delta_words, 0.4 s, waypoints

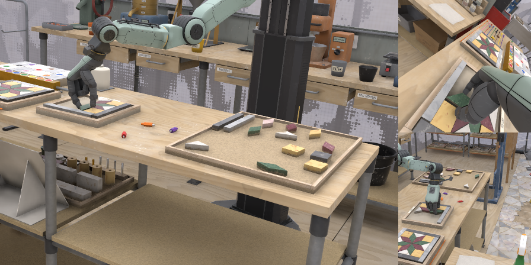R -352 487 1753, 23 96 -12, -86 27 43, 23, tips 20 27 149, 20 86 150, 8 52 89, -13 48 79. Base. Camera 535, 2 31 95, 100 -8 0

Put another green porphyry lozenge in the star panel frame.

R right 5 up 2 near 3 tipaway 0 close 1t500500500i500500500m500500500r500500500 B500500500
